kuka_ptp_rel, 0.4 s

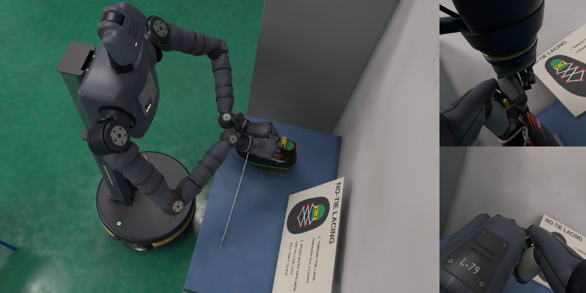R joints 39 15 -63 98 -14 -64 74, 602 34 147, 46 21 -86, 88 -1 47, 0, tips 18 38 106, 20 51 108, 6 44 64, -10 41 57, -22 41 52. L joints 46 33 -86 101 -46 -63 104, 603 55 153, 79 -14 -60, -59 8 -80, 2, tips 17 -34 106, 18 -56 108, 6 -45 63, -10 -43 56, -22 -42 51. Torso joints 758. Base. Camera 519 -817 1637, -8 48 -87, 97 23 4

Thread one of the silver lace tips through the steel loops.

R: PTP_REL {A1 0.00, A2 -0.15, A3 -0.07, A4 0.07, A5 -0.14, A6 -0.22, A7 -0.04}
R: SET_index({index_x 0.0, index_y -1.5, index_z -0.9})
R: SET_middle({middle_x 0.0, middle_y 0.0, middle_z -0.9})
R: SET_ring({ring_x -1.0, ring_y 0.7, ring_z -0.7})
R: SET_little({little_x -0.3, little_y 1.1, little_z -0.9})
L: PTP_REL {A1 -0.30, A2 0.42, A3 0.04, A4 0.61, A5 -0.59, A6 -0.23, A7 0.35}
L: GRIP(4.2)
L: SET_thumb({thumb_x -0.1, thumb_y -1.9, thumb_z -0.3})
L: SET_index({index_x -0.5, index_y -2.9, index_z 0.0})
L: SET_middle({middle_x 0.0, middle_y 1.2, middle_z 9.3})
L: SET_ring({ring_x 0.2, ring_y 3.2, ring_z 5.5})
L: SET_little({little_x -0.3, little_y 1.9, little_z 4.6})
SET_base({forward 0.0, left 0.0, turn_left -0.05})
